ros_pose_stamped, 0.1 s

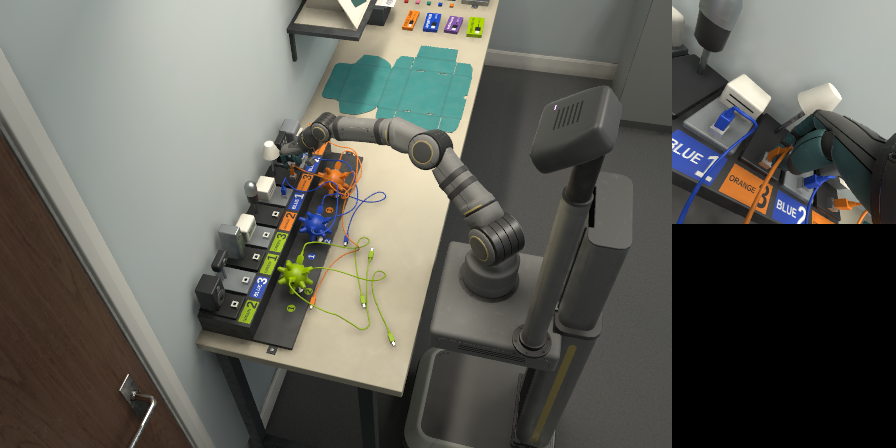R 656 -230 118, 5 2 -100, 99 -16 5, 0, tips 9 31 105, 14 48 106, 6 38 53. Base. Camera 73 1019 1491, 22 -60 -77, -96 -27 -7
pose: {position: {x: 0.6556, y: -0.2298, z: 0.1181}, orientation: {x: 0.760, y: 0.650, z: 0.027, w: 0.007}}
gripper: {position: 0.0000}
thumb: {thumb_x: 0.0086, thumb_y: 0.0312, thumb_z: 0.1046}
index: {index_x: 0.0137, index_y: 0.0482, index_z: 0.1058}
middle: {middle_x: 0.0056, middle_y: 0.0377, middle_z: 0.0531}
base: {forward: 0.0000, left: 0.0000, turn_left: 0.000}

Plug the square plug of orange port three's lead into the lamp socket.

pose: {position: {x: 0.6547, y: -0.2300, z: 0.1037}, orientation: {x: 0.785, y: 0.619, z: 0.024, w: 0.005}}
thumb: {thumb_x: 0.0191, thumb_y: 0.0742, thumb_z: 0.0761}
index: {index_x: 0.0232, index_y: 0.0077, index_z: 0.0753}
middle: {middle_x: 0.0055, middle_y: 0.0377, middle_z: 0.0536}
base: {forward: 0.0000, left: -0.0001, turn_left: 0.000}
